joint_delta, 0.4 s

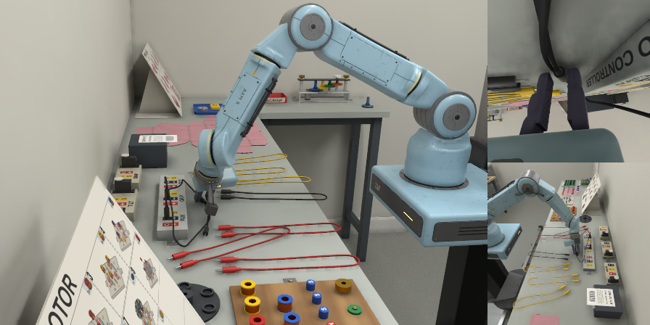R joints 1 57 10 93 126 -53 -34, 652 -45 17, 18 -53 -83, 95 32 1, 18. Torso joints 529. Base. Camera 711 1104 511, -14 -93 -33, -99 14 2

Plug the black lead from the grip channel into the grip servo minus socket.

R500502499499499501501482 B500500500
